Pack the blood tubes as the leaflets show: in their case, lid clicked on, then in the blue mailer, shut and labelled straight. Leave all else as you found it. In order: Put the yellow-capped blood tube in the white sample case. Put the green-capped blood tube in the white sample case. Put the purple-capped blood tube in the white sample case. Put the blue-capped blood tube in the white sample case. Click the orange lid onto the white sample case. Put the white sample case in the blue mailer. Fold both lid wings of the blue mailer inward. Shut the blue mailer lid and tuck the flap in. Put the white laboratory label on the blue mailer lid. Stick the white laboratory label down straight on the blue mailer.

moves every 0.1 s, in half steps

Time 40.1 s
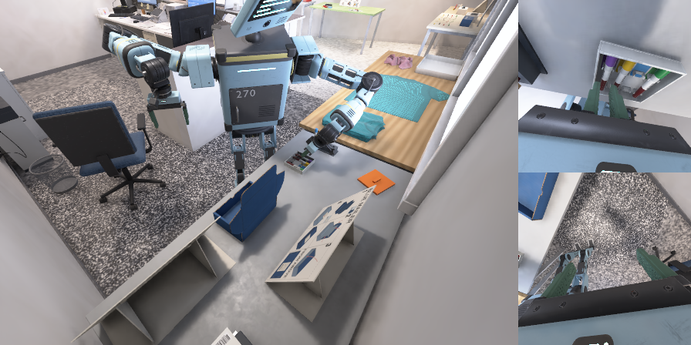C545 R411632454500600500402500480110e357570509 L559706493463587533436503423017e629623521

L514452512523474468500
L519466518533458448500e490474466
L520478519534452439500e482478451
L519482518531452436513
L518486519528450433500
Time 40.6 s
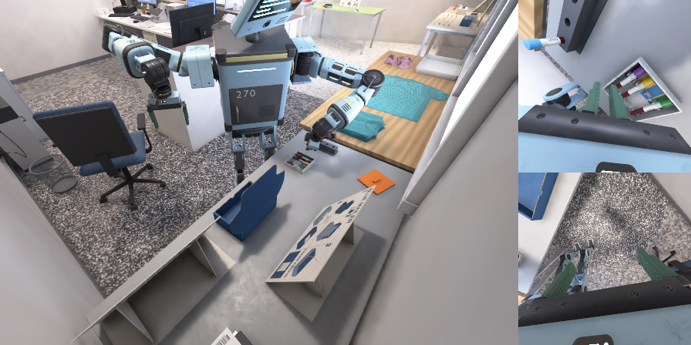C545 R411633454500600500402500480110e357570509 L564698497488588547478544413017e627618513

L516486518524450432500
L513488518521450432500e468494448
L513488518518450431500e467494449
L513488520517452430500e467498455
L513490523516454428500e466502460
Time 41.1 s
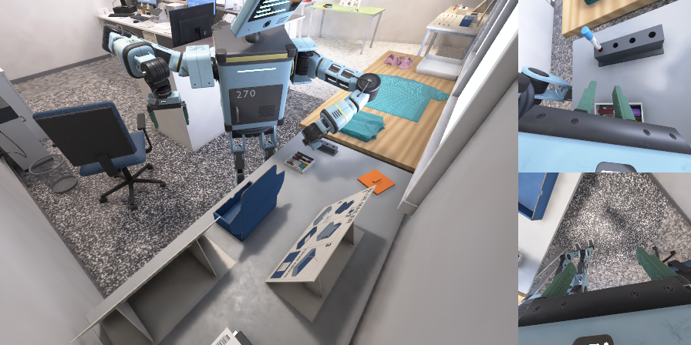C545 R411633454500600500402500480110e357570509 L568695503516575565551550430030e618616499

L517492530514456427500e469504466
L520496539513460426500
L525502548506468429500
L526508552501476439500
L516508535502486463500
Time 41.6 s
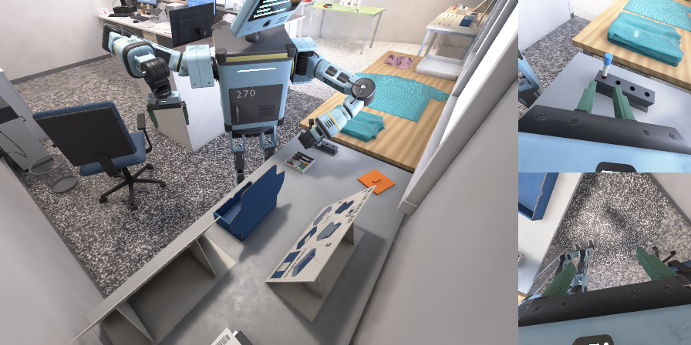C545 R411632454500600500402500480110e357570509 L574695515534551579591502460030e612619494

L505504512
hold
hold
L509514524
L518528546
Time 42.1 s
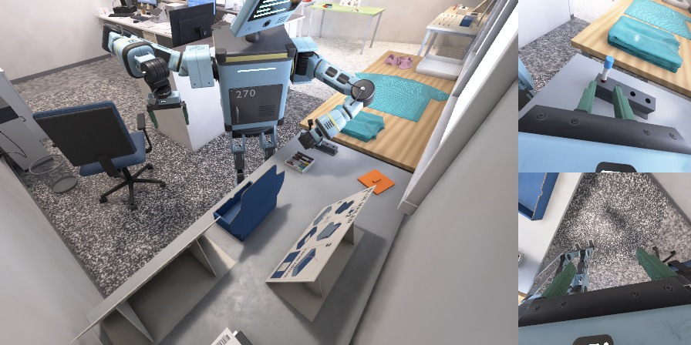C545 R411632454500600500402500480110e357570509 L576697519534550580592500460030e613621494

L519530550
L517526545
L513522535e519524529
L510518526e516522526
L508510514
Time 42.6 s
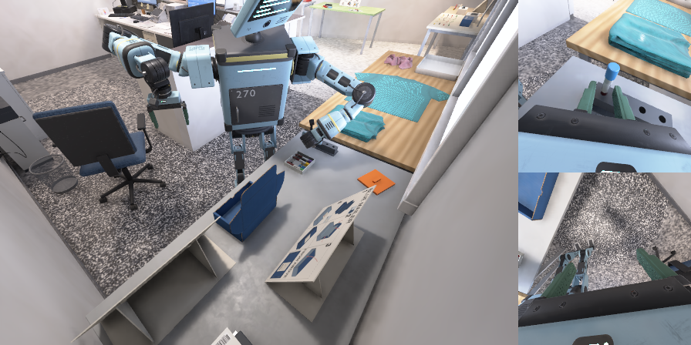C545 R411632454500600500402500480110e357570509 L580703529534550580592500460030e617627501

hold
hold
L500500500500500500469
L500500500
hold
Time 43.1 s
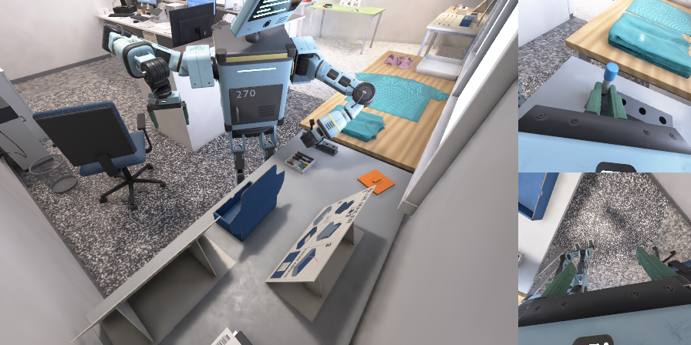C545 R411632454500600500402500480110e357570509 L580703529534550580592500460012e618627502

hold
hold
hold
L500478500
L500454500
L499440499500502506500
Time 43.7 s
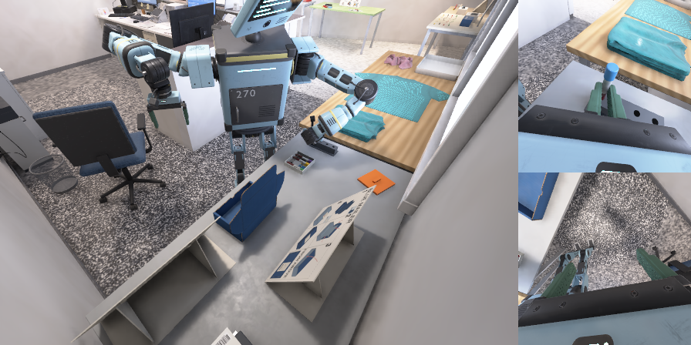C545 R411632454500600500402500480110e357570509 L580699529534550579592500460011e619624503

L493436495502508514500
L478452482504524531500
L460472466506542551500
L454488453509556560500
L454498444509560563500e466496458
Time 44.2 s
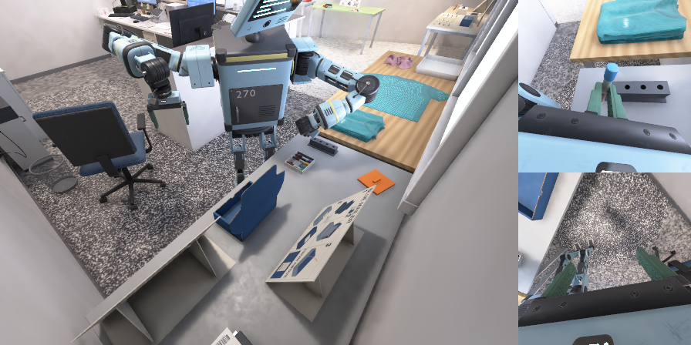C545 R411632454500600500402500480110e357570509 L571688521538561569564537432011e618619500

L457508439507558567500e476496471
L462516438507556572500e489500488
L463524439504550575500
L465526435500544576500
L466530433492538580500
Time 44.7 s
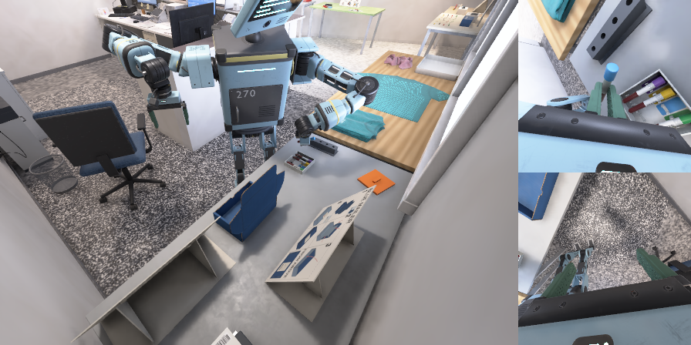C545 R411632454500600500402500480110e357570509 L561692505522579557497559420011e616619497

L465534432487534583500
L465538432478530583500e529518547
L466540431473526580500e526520546
L470542438467524571500e521528543
L475542449465522557500e515530537
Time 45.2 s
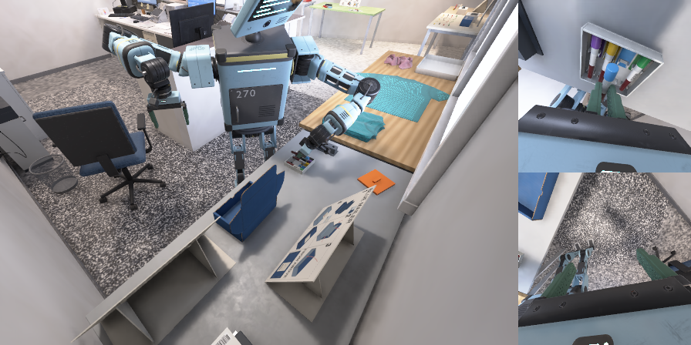C545 R411633454500600500402500480110e357570509 L551704485469587538439512422011e623625508

L487526471476514533500
L496508490
hold
hold
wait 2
L500500503501500501500
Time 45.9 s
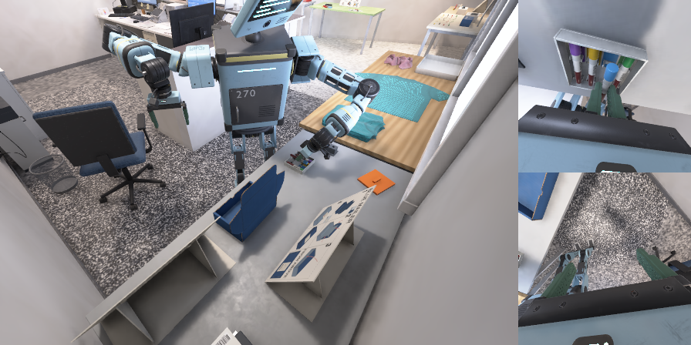C545 R411632454500600500402500480110e357570509 L550706482463587533435500424011e624628511

hold
hold
hold
L499516501499498499500
L499532501
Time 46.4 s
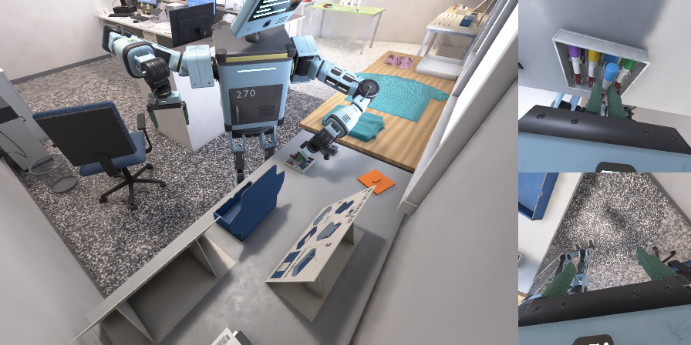C545 R411632454500600500402500480110e357570509 L550708483462587532435500424011e624628511

L500534500
L501528499
L500526500
L501526501497498497500
L501518501
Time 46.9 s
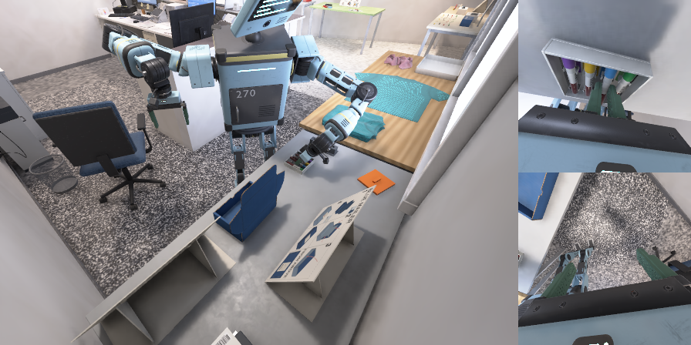C545 R411632454500600500402500480110e357570509 L550713483461586533435500424011e622631511

L501518501497500497510
L501518501497500497506
hold
hold
hold
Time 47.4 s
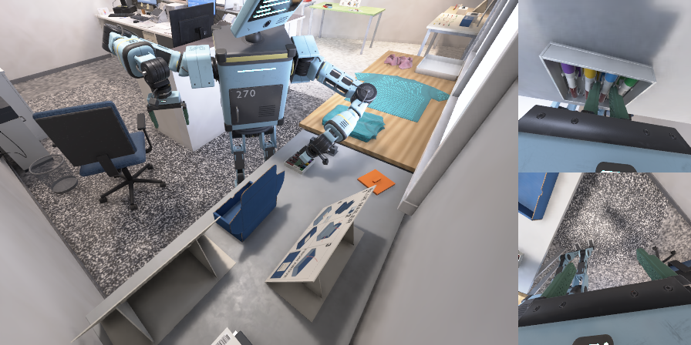C545 R411632454500600500402500480110e357570509 L550715483462587532435500424017e622632511

hold
hold
L500478500
L501454499501498499500
L510442499503488494500
L523444501506474489500e523460522
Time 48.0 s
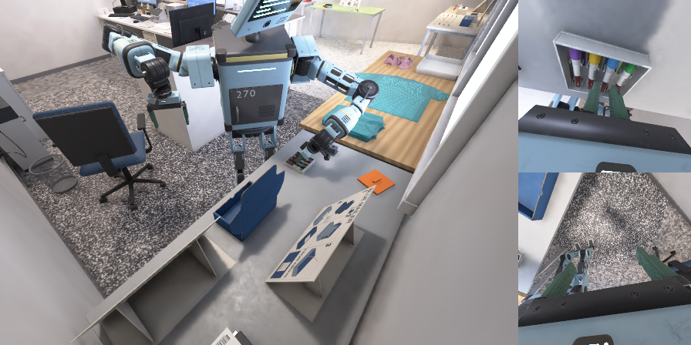C545 R411632454500600500402500480110e357570509 L551707483462587531439502421017e624628513

L554450497506452483500e533454545
L585458492509432478500
L604468489511418479500
L613474481512410481540
L614482474513408482540
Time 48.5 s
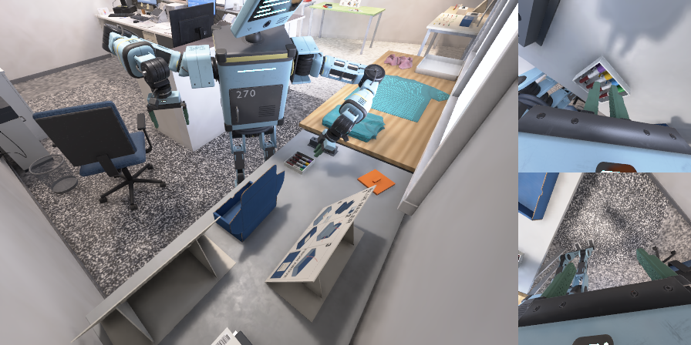C545 R411632454500600500402500480110e357570509 L571697481463592516493514401017e634617532

L612490468515408484540
L609498465516406485540
L608500461518406484527e502486514
L608504458519408482500e500488497
L608504452519408482500
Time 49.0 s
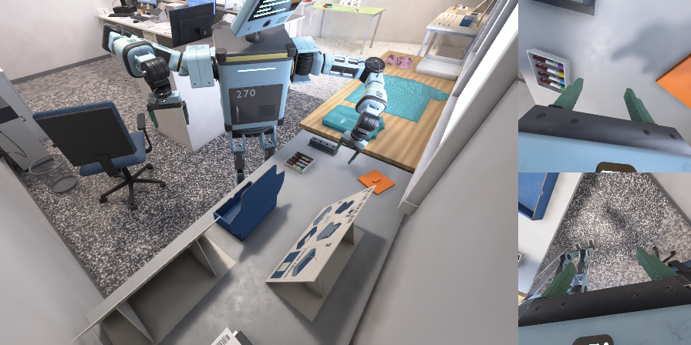C545 R411632454500600500402500480110e357569509 L605694470473596499580522444074e636613540

L612510451519408482500
L615506448516410479500
L615508448517410477500
L613508448514414477500e484502438
L595512456508430479500
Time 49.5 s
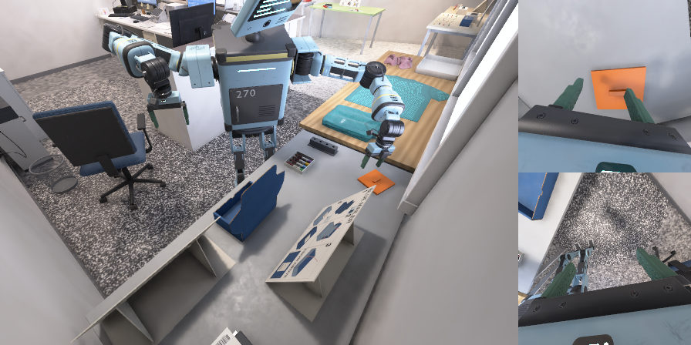C545 R411632454500600500402500480110e357570509 L637697456492600499596508528074e633615528

L572514469505448485500
L539512486502470490500
L512504495
hold
hold
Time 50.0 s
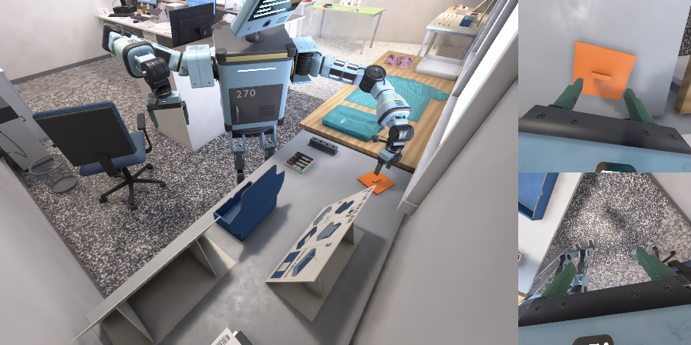C545 R411632454500600500402500480110e357570509 L647698452500600500585500552074e631616522

hold
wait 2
L500502500
hold
L499500499
hold
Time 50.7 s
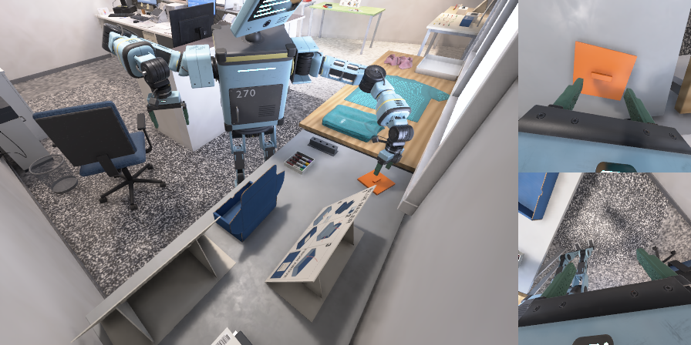C545 R411632454500600500402500480110e357570509 L646699451500600500586500552074e631616522

hold
L497528494
L495552491
L493556493501500501500
L497546494
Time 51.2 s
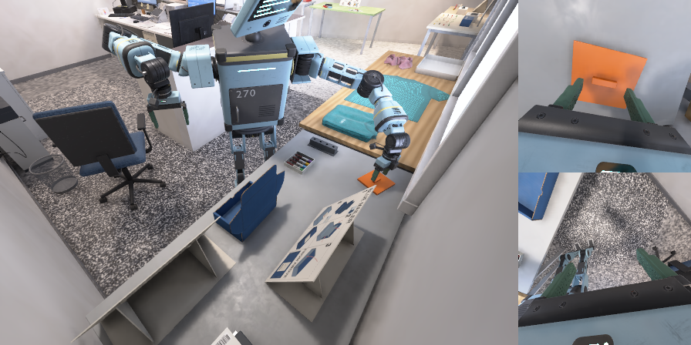C545 R411632454500600500402500480110e357570509 L645708450500600501586500551074e629621518

L497540497
L499532501
L500518500
hold
L500502500500498500460
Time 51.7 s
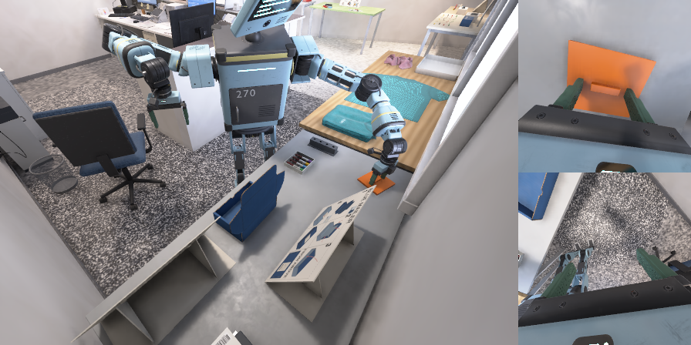C545 R411632454500600500402500480110e357570509 L645714450500600500586500552074e627624516

L500502500500498500460
L500502500500500500460
L500502500500500500460
L500502500500500500490
L500502500500500500490
L500502500500500500490
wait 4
L500474500e508480506
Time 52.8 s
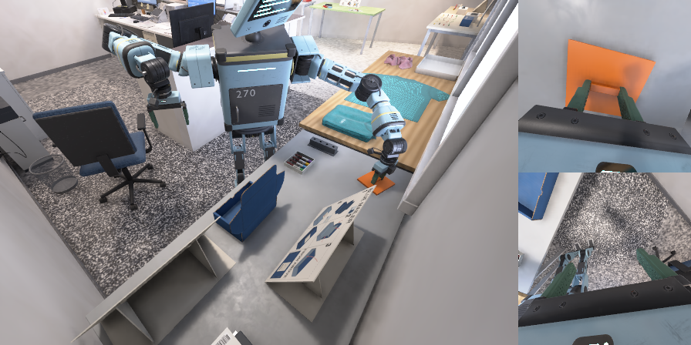C545 R411632454500600500402500480110e357570509 L645714450500600500585500552049e627624516

L496450501500502500500e515466516
L476450506
L451464515501502499500
L427466524503504497500
L409464534503506497500
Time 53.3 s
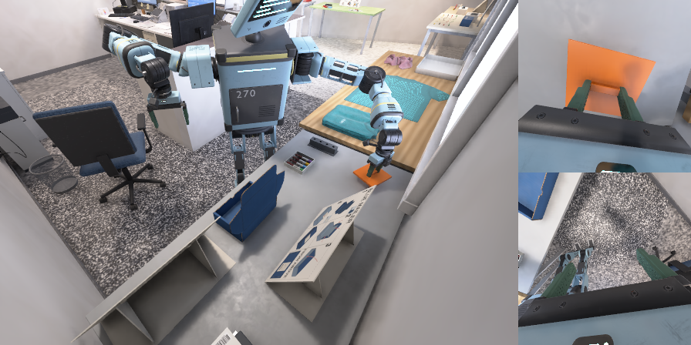C545 R411632454500600500402500480110e357570509 L638704452501600501586499551049e631617523

L403458540501506499500
L403452543501508499500
L405448547501510501500
L406446546498510504500e509478530
L415454540498506504500
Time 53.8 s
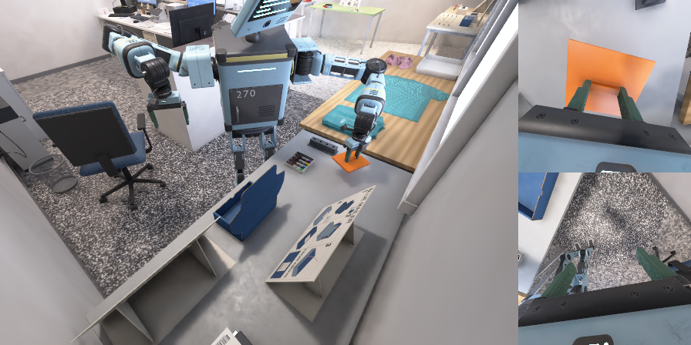C545 R411632454500600500402500480110e357570509 L608689465502600500590498543049e635611533

L428464531500504503500
L458482517
L486494505500502503500
hold
hold
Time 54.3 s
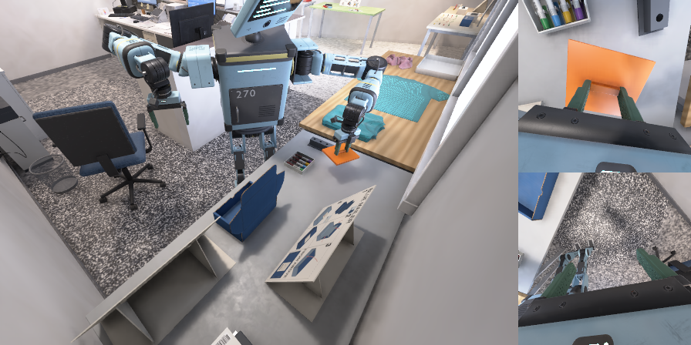C545 R411632454500600500402500480110e357570509 L598685469500600500591500541049e635610534

hold
B500498502
B501494505
B502490509
B503486512
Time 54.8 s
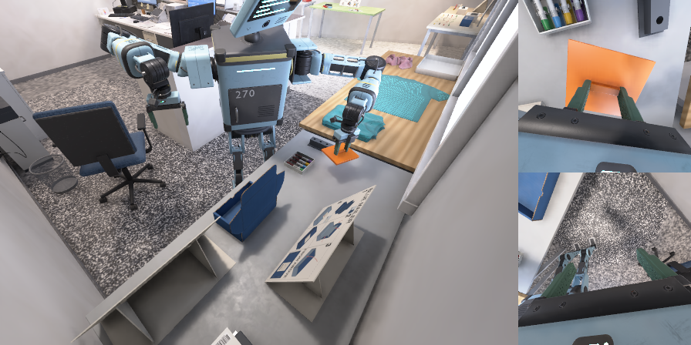C545 R410632452500600500402500479110e356570506 L598685470499600500590501543049e633610536

B504482516
B505478519
B505475521
B506472524
B507470527
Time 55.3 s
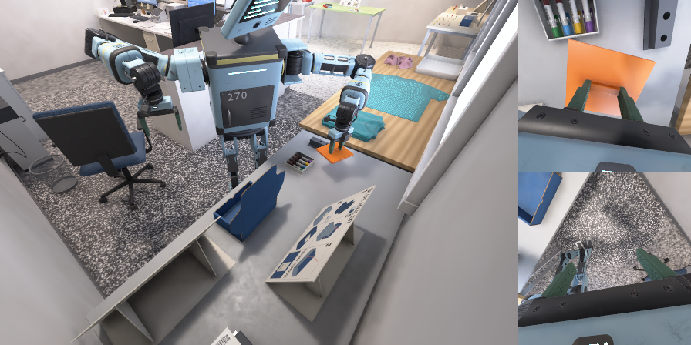C545 R406632441500600500404500472110e347570491 L591685473500600500587501549049e622610541

B507467529
B508466530
B508465531
B508463531
B508463532
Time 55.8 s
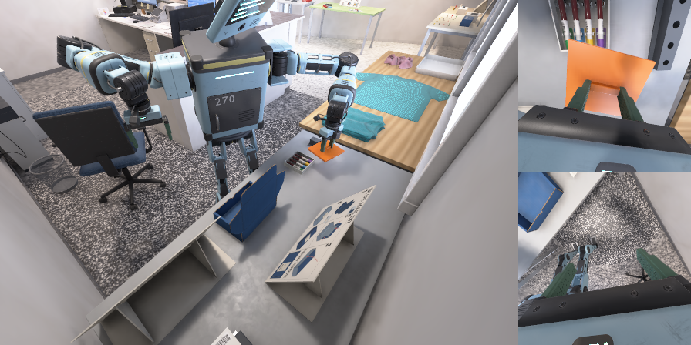C545 R400632424500600500408500461110e337570466 L581685477500600500581501559049e603610548

B508463532
B508463532
B508464531
B508466530
B508468528
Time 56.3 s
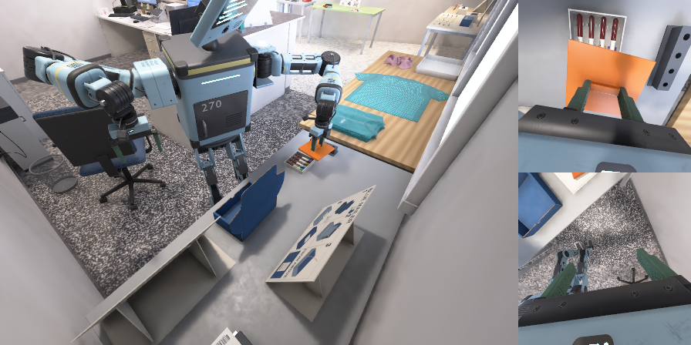C545 R397632405500600500414500450110e329570439 L570685479500600500573500568049e584610553

B507470526
B506473524
B505476522
B504479519
B504482515
